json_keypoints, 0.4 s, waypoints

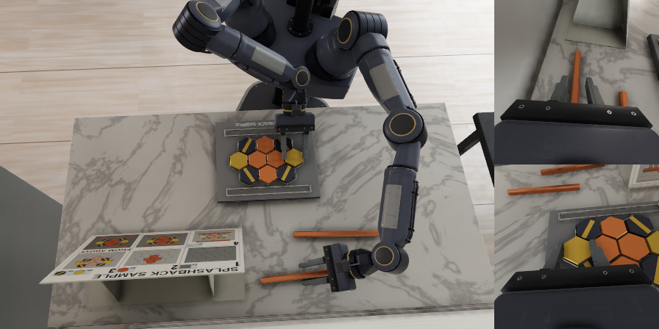R 424 158 44, 70 36 -62, 46 -89 0, 49. L 731 310 54, 40 -67 -62, -86 -52 0, 33. Base. Camera 897 208 1091, -34 -15 -93, -41 91 1
{"right": {"points": [340.1, 115.1, 117.8, 408.6, 188.7, 43.9, 440.0, 127.7, 44.0]}, "left": {"points": [683.0, 390.5, 127.8, 708.5, 295.8, 53.6, 754.4, 323.3, 53.5]}, "base": [0.0, 0.0, 0.000]}

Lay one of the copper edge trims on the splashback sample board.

{"right": {"points": [339.9, 115.0, 118.0, 406.2, 193.1, 44.1, 442.1, 123.2, 44.3]}, "left": {"points": [682.8, 389.2, 128.2, 708.7, 294.8, 53.9, 754.4, 322.5, 53.8]}, "base": [0.0, 0.1, 0.000]}
